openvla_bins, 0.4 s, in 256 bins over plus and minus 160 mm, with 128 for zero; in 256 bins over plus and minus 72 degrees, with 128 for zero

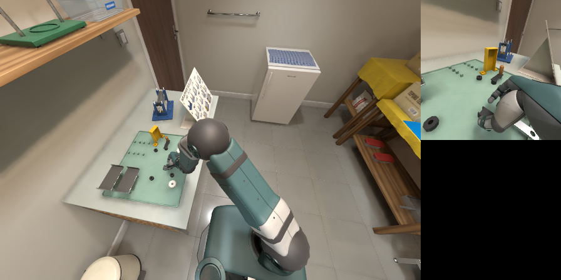R -249 145 833, -55 57 61, -16 -79 60, 20, tips 15 22 125, 15 72 125, 6 43 74. Base. Camera 803, 0 -60 -80

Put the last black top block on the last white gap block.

128 137 141 128 128 129 54 128 128 128 128 128 128 128 128 128 128 128 128
